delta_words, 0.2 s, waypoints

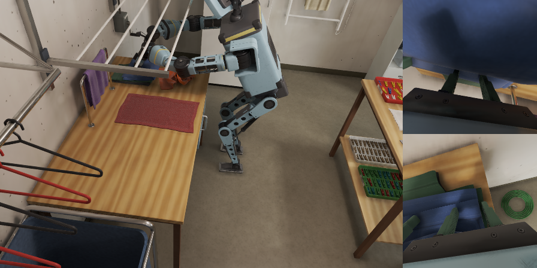R -356 1156 1995, -46 88 5, 13 2 99, 54. L -379 1160 1832, -53 84 13, -15 6 -99, 46. Base. Camera 1994, 4 69 73, 100 -6 0

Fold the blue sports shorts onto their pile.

R left 1 down 2 cw 1 close 4 L down 4 away 1 tipnear 3 ccw 1 close 4 B500500500
